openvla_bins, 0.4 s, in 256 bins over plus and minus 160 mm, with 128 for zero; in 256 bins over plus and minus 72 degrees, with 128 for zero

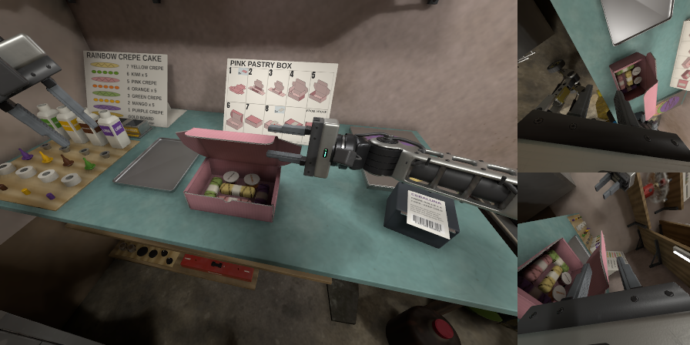R 31 -65 417, -96 -17 23, 4 -88 -47, 46. L -308 -71 329, 31 62 72, 67 -68 30, 39. Base. Camera 439, 0 -75 -66

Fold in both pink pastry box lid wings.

160 132 123 138 129 119 106 144 101 197 119 122 97 86 128 128 128
